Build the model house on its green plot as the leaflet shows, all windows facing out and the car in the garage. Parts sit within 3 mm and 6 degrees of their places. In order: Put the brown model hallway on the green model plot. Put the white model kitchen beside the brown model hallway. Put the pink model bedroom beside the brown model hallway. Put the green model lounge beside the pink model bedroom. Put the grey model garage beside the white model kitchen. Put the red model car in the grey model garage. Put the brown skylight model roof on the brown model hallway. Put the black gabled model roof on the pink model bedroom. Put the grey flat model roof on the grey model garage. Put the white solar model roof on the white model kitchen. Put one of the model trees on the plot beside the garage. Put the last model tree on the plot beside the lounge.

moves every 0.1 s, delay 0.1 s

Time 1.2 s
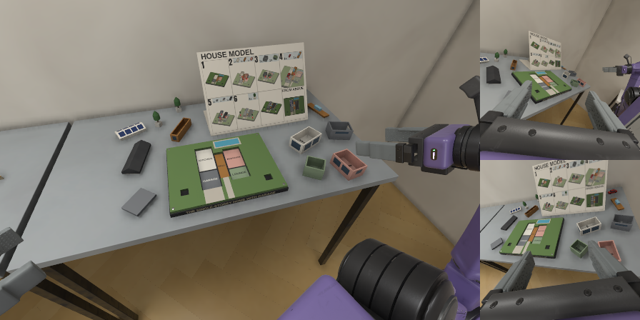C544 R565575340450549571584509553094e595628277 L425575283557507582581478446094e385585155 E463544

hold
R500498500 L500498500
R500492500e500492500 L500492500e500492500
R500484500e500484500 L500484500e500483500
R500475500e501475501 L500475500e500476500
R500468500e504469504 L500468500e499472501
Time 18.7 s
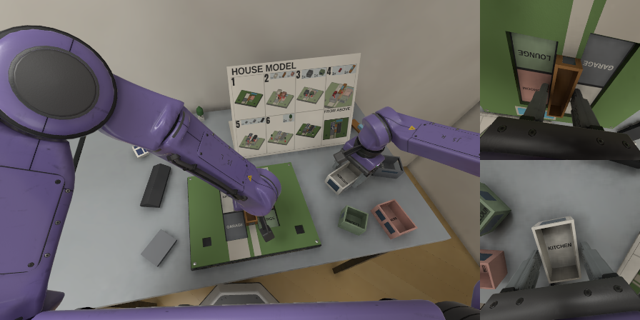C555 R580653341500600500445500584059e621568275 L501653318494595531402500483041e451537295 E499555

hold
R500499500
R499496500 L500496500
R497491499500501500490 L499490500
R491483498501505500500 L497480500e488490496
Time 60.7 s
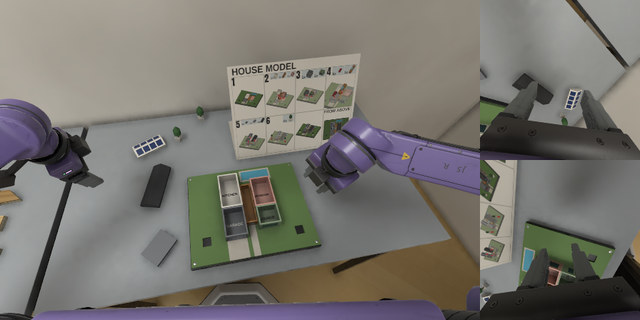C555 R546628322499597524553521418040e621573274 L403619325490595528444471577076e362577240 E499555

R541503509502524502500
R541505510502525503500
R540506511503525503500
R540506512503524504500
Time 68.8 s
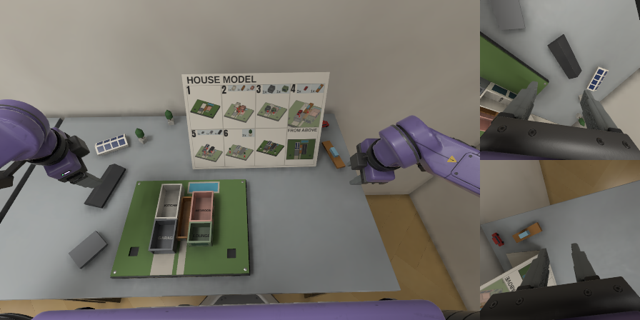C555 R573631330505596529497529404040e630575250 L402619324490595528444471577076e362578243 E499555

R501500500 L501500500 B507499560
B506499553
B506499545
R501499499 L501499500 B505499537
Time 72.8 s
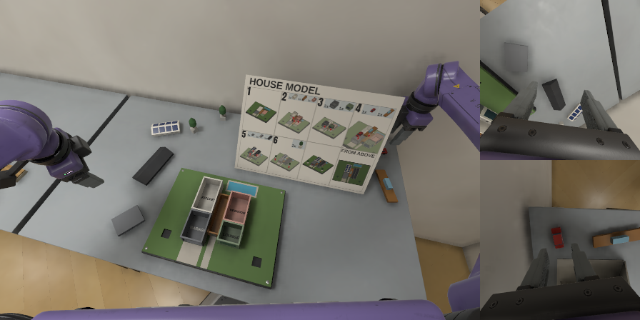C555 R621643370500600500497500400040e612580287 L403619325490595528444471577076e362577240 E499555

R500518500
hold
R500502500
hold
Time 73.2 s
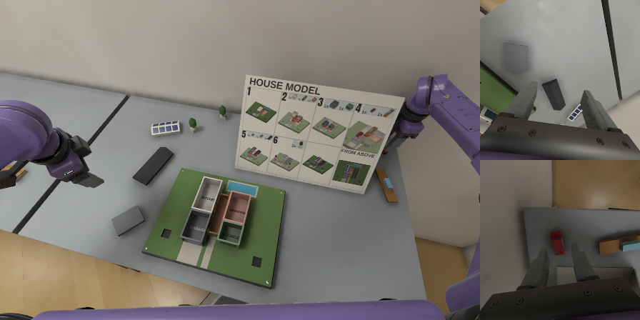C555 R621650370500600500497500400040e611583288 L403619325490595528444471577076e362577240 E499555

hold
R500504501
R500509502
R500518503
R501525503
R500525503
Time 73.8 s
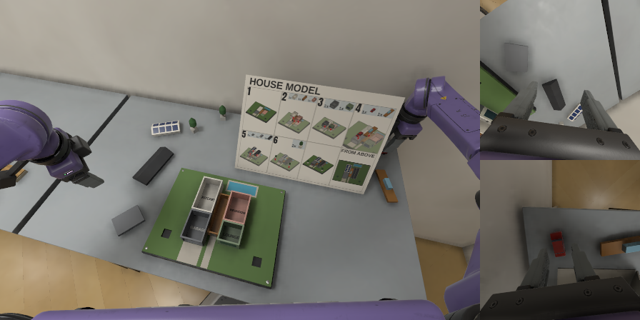C555 R621652371500600500497500400040e610584289 L403619325490595528444471577076e362577240 E499555

R500521501
R500513501
R500506500
hold
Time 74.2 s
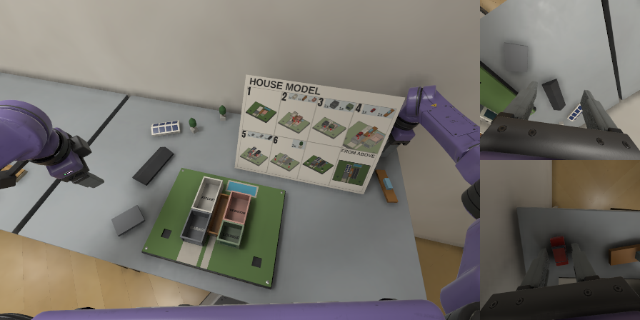C555 R621659371500600500498500400040e608587290 L403619325490595528444471577076e362577240 E499555

R500500500500500500474
hold
hold
hold
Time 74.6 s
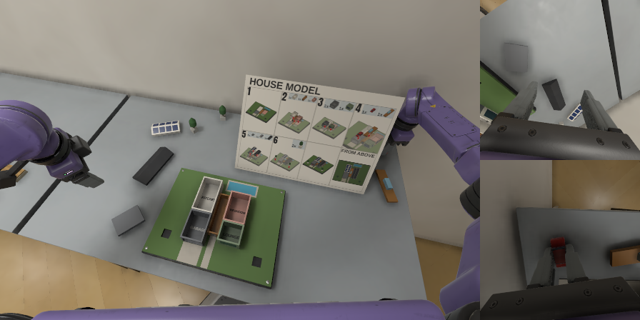C555 R621660372500600500498500400022e608588290 L403619325490595528444471577076e362577240 E499555

R500499500
R500495500
R500489500500500500490
R500475500
R500462500
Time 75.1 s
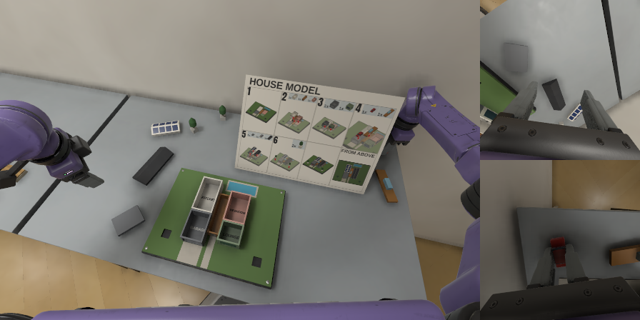C555 R621659372500600500498500400022e608587290 L403619325490595528444471577076e362577240 E499555

R500446500
R500436499e508476496
R500429499e506474497
R499428499
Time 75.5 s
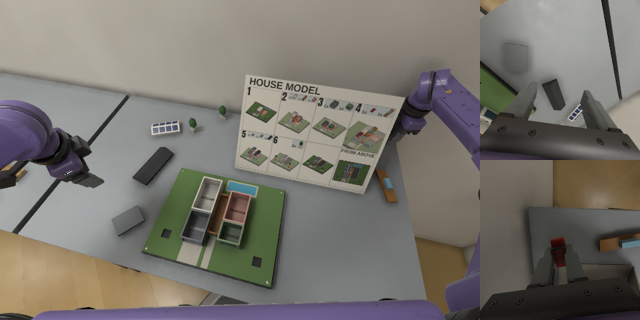C555 R621644372500600500497500400022e611581288 L403619325490595528444471577076e362577240 E499555

R499428498
R498432495
R495442485
R492454472
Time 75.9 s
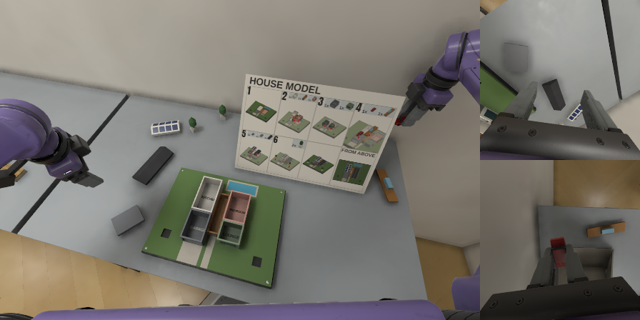C555 R621620371500600500497500400022e612571288 L403619325490595528444471577076e362576240 E499555

R487471456499499500500
R483484443
R479494435499498500500
R476498431
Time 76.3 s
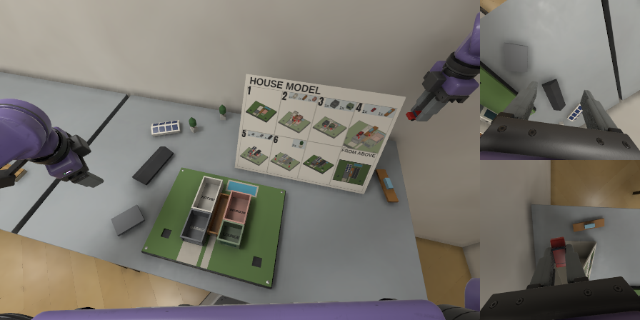C555 R617608360501600500498500400022e619568277 L403619325490595528444471577076e362576240 E499555

R473500430499498501500
R471501430499497501500
R469501431499496501500
R467501432499495500500
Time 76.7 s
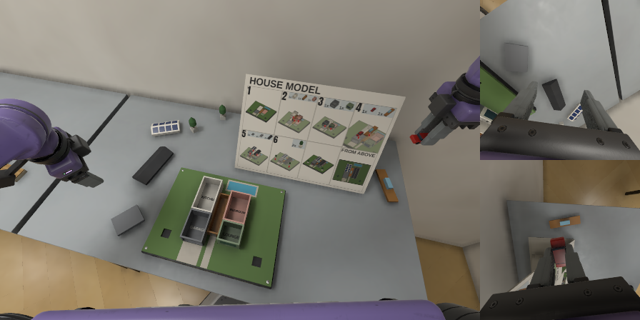C555 R609608338501600501500501400022e628571258 L403619325490595528444471577076e362576240 E499555

R465501434500494500500
R461500438500493500500
R456500446501491500500
R450500457502489500500
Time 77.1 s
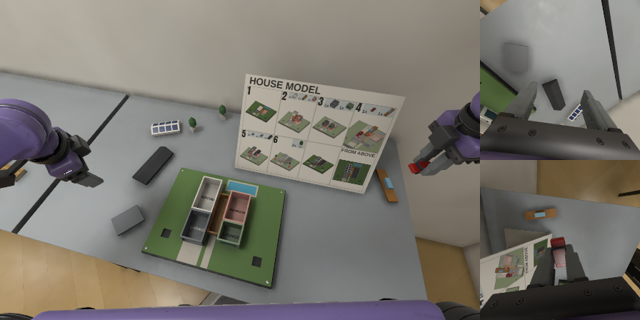C555 R598608317501600502506501400022e630575242 L403619325490595528444471577076e362576240 E499555

R443501475503486499500
R437501492503484499500
R433501506504484499500
R430501512504485499500
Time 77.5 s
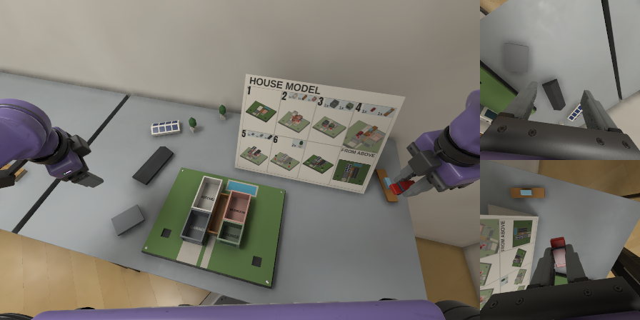C555 R582608307502600505520504402022e630576241 L403618325490595528444471577076e362576240 E499555

R428501512504487500500e487479564
R426501508504488500500
R425501502504488501500
R425501497503488501500
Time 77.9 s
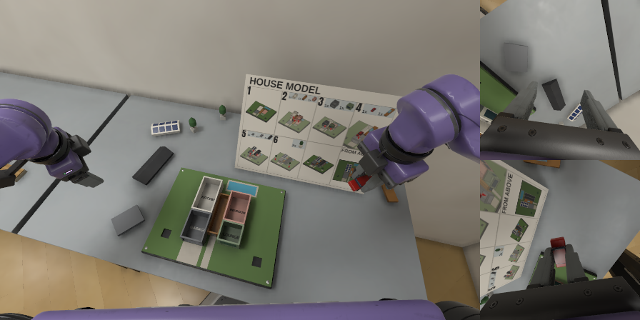C555 R560608310503600509535508406022e627569260 L403619325490595528444471577076e362576240 E499555

R426500490503488501500
R427500483502487501500
R429500475502487502500
R432501469501486502500
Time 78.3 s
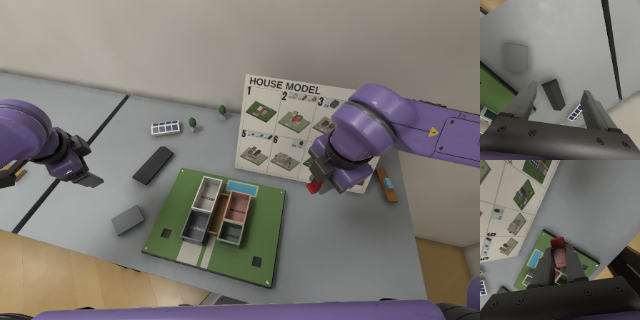C555 R536608308502599513547511412022e616563281 L403619325490595528444471577076e362576240 E499555

R438500464500484502500
R443500461499482501500
R448500461497479501500
R451501465496478501500
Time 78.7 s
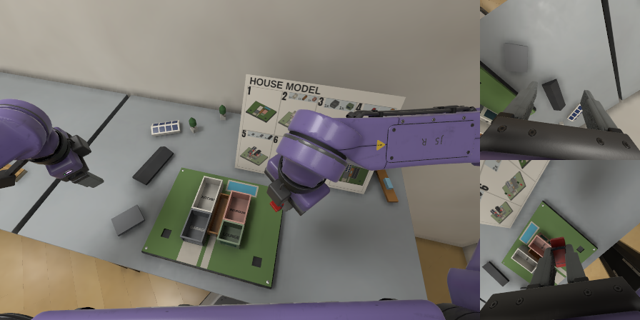C555 R516608298499599515560512421022e600560296 L403619325490595528444471577076e362576240 E499555

R452501475495477500500
R450501486494476499500
R446500498493476499500
R442500508494476498500
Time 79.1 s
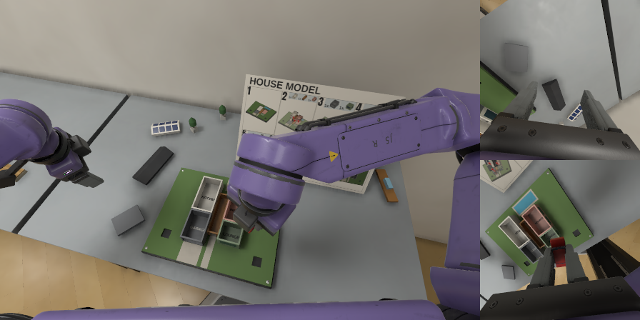C555 R501608289497599510578508438022e583558305 L403619325490595528444471577076e362576240 E499555

R439500517495477498500
R437502523496478498500
R441509524497480499500
R449519522497483500500
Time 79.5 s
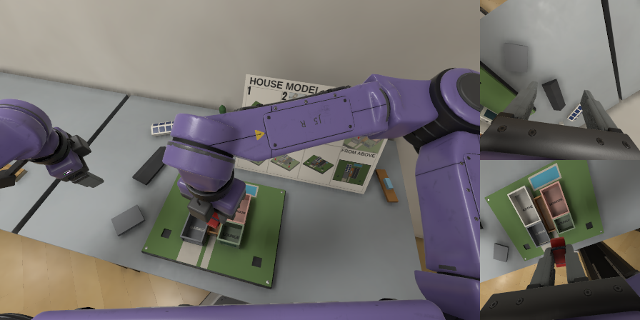C555 R482608293499600503591502460022e565556309 L403619325490595528444471577076e362576240 E499555

R463534516498488500500
R476549511
R487561505500496501500
R494567502500498501500
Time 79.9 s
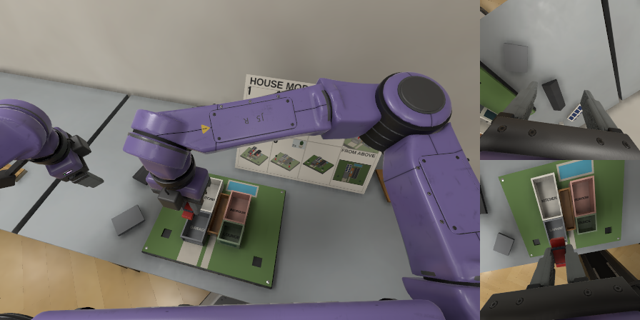C555 R469617299501600500597499474022e552559310 L403619325490595528444471577076e362576240 E499555

R497563500
R499555499
R500540499
R500526499
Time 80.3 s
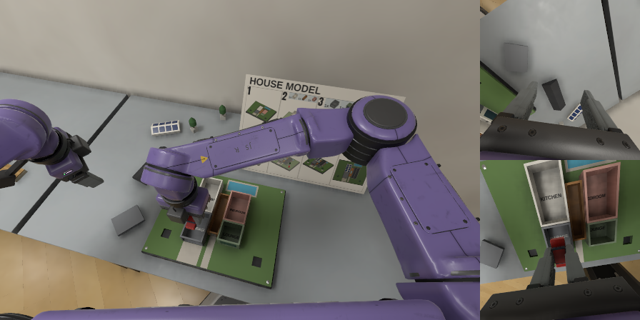C555 R467637300500600500597500476022e549570311 L403619325490595528444471577076e362576240 E499555

R500513499
hold
hold
hold
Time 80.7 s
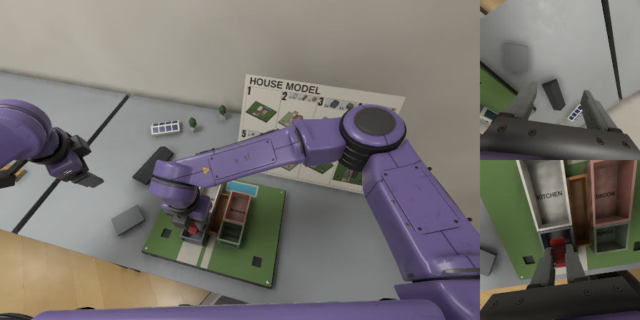C555 R467644300500600500597500476022e549574312 L403619325490595528444471577076e362576240 E499555

hold
R500501500
R500503500
R499510500
R499516500500499500500
R499522500
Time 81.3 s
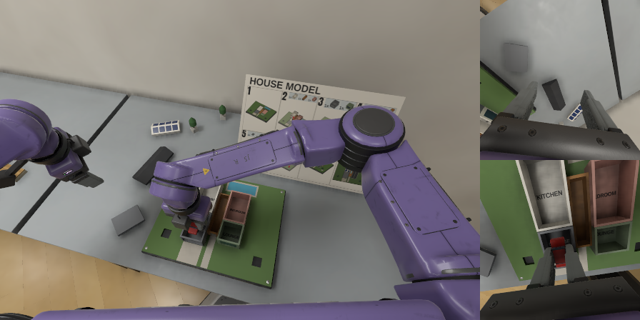C555 R467645300500600500597500476022e549574312 L403619325490595528444471577076e362576240 E499555

R500524500
R500520500
R501514500500500501510
R501507500500500500505
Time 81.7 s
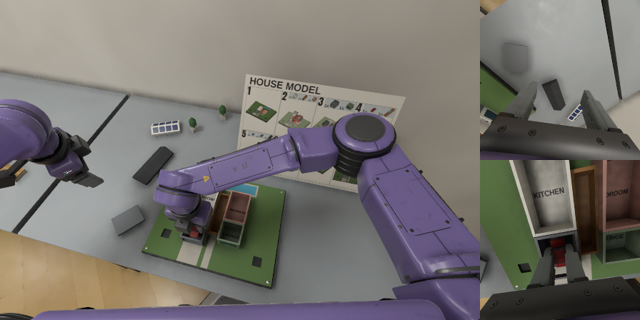C555 R467652300500600500597500477022e548578311 L403619325490595528444471577076e362576240 E499555

hold
R500497500 L501501501500502500500
R500491500 L501502501499504501500
R501481500 L502504503498509502500
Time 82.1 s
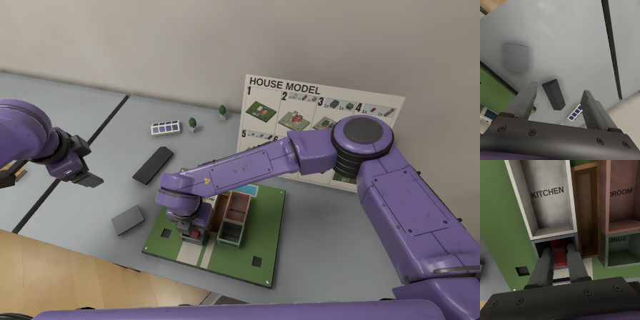C555 R467653300500600500597500477027e548579311 L403619325490595528444471578076e362576240 E499555

R504473501501500501500 L503505504497513504500
R513470503 L504507505496518505500
R524471506503499501505 L505509506496521505500
R541477510504498501500 L506510507495523505500
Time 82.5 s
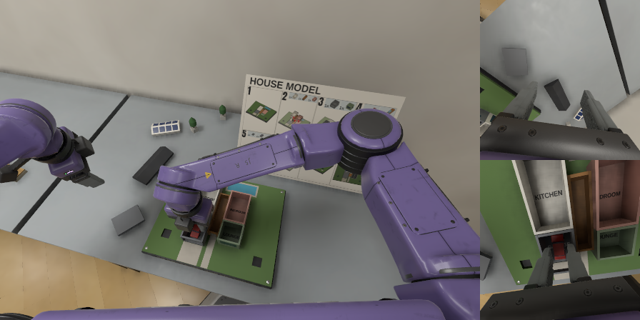C555 R468646300499600501597501477027e550575312 L404620326490596527455472585076e362573242 E499555

R554484513505498502500 L506510507496524505500e502488511
R563489515506497502500 L506509508496524505500e503489513
R568492516507497503500 L506509507496525505500e503491512
R570494516508497503500 L505509508496524505500
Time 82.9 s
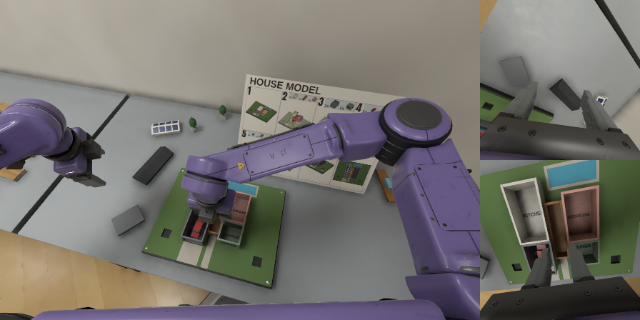C555 R483640304497600506598504479032e566570311 L405624328491597524480475595076e363569245 E499555

R571495517508497503500 L505510507497525505500
R570497518508497502500 L505510507497524505500
R571498519508497500500 L505510507497524505500
R570499521507497499500 L505509508497524505500
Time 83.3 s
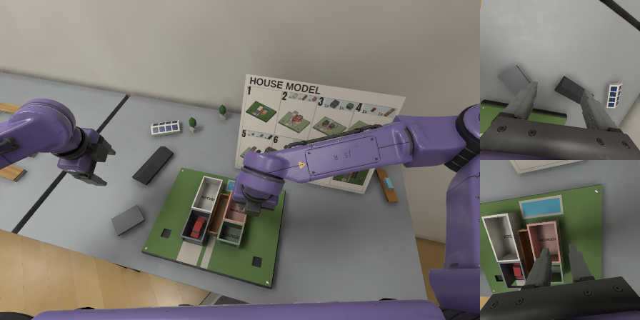C555 R505638309493599515598510483032e591567303 L407627331492597522508478597076e364565249 E499555

R570499523507497498500 L505510508497525505500
R570500523505498497500 L505510508498525505500
R570500523505498496500 L505510507497525504500
R571500520504498495500 L505510507497524504500
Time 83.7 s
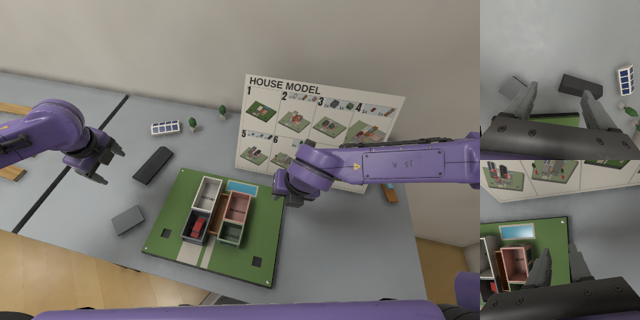C555 R527637317493597522599510487032e611566287 L408630333493598521536483592076e365562254 E499555

R573500517503498494500 L505510508497524504500
R574501512502498494500 L506510508498524504500
R575501508501498494500 L506509508497525504500
R574501506501497495500 L505509507497525504500
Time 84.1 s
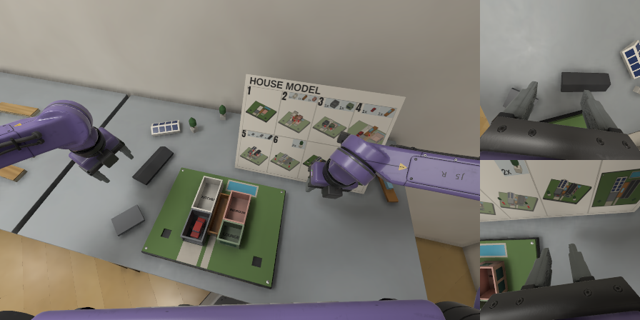C555 R550637323498597526599505490032e624569268 L410633336494598519560488579076e367560258 E499555

R574500507502497496500 L505509507497525504500
R574501510503497497500 L505510507497524503500
R573501512503497497500 L505510507496524503500e505501513
R573501515504497498500 L505510507496524503500
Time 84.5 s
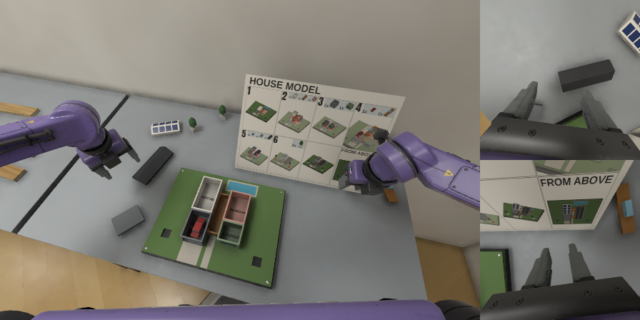C555 R574637325501596528600501493032e630576248 L412636338495598518580494560076e369559262 E499555

R572500516504497499500e500512464 L505510507496525503500
R571502515504498499500 L505510507495525502500
R566506514504498499500 L505510507495525502500
R555513512504498499500 L505510507495524502500
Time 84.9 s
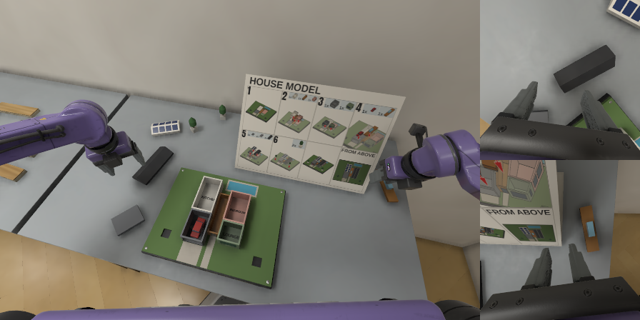C555 R597637330501595532600500496032e630581236 L413640340496599514593499536076e370559267 E499555

R542519509 L505510507495524502500
R526522505502499500500 L505510507495524501500
R514520502 L505510507495525501500
L505510506495525500500
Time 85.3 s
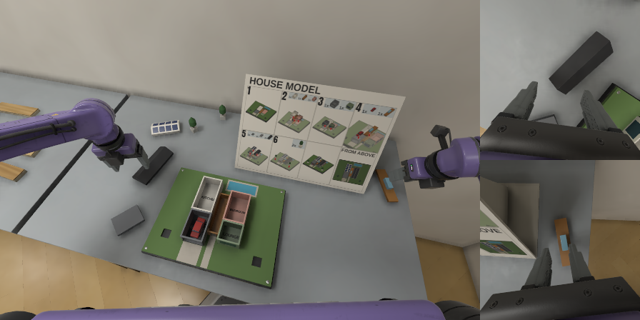C555 R612642333500594535600500498032e629583232 L415643343497600509600502509076e373559272 E499555

R501507500 L505509507496525500500
R500502500 L505509507496524500500
L505510507496524500500e506507511
L505509506496523499500e506509511
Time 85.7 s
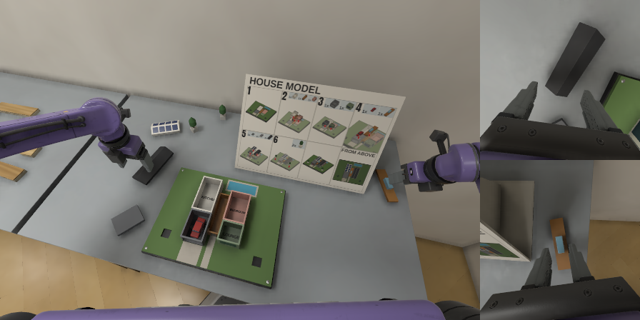C555 R613646333500594535600500499032e629583232 L417646345499600504598502481076e376560276 E499555

L504508505497520499500
R500500500 L503506504498515499500
L502504503499511500500
hold
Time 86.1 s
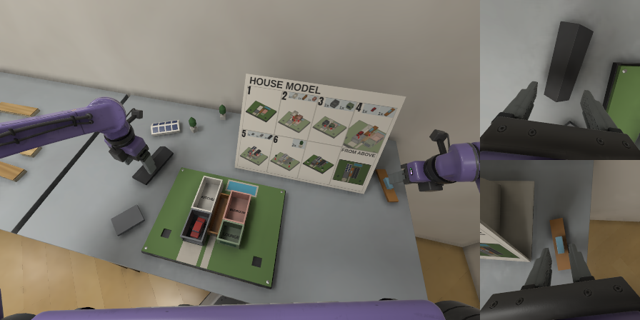C555 R613646333500594535600500499032e629583232 L418648347500600500591500459076e378562280 E499555

hold
hold
hold
R500504502 L500500500
R500509504
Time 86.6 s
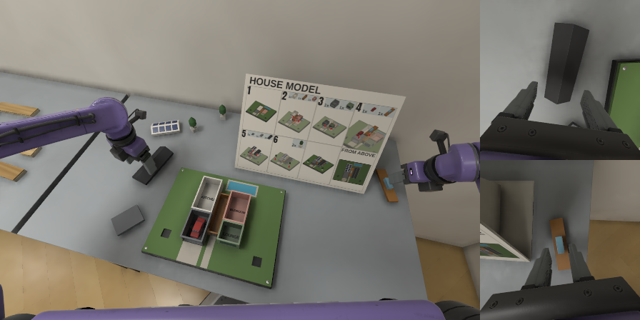C555 R613646333500594535600500499032e629583232 L418649347500600500589500454076e378563280 E499555

R500518507
R500524509
R499524509
R500519508
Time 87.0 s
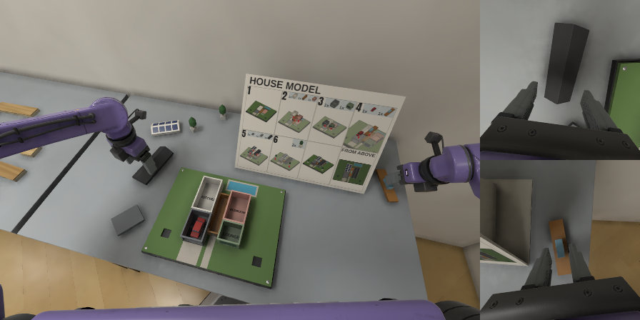C555 R613650335500594535600500499032e630582235 L418649347500600500589500454076e378563281 E499555

hold
R500505502
R500501500501500500500
R500500500501500500476
